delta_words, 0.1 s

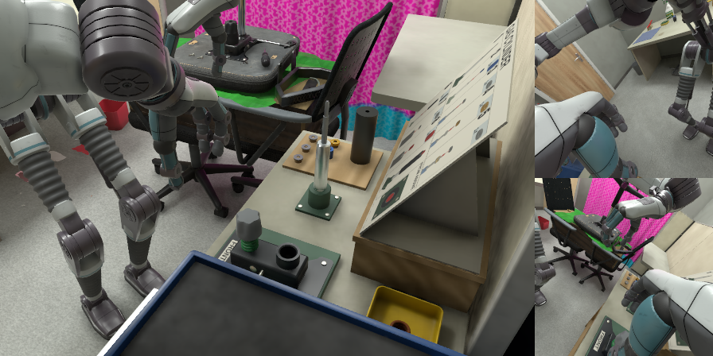R -118 387 537, 1 100 0, 41 0 91, 75, tips 21 10 153, 30 106 155, 6 106 154. L -140 359 791, 0 100 0, 88 0 48, 57, tips 21 -19 153, 30 -97 155, 6 -97 154. Base. Camera 637, -1 62 78, 100 1 0

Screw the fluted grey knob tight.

done
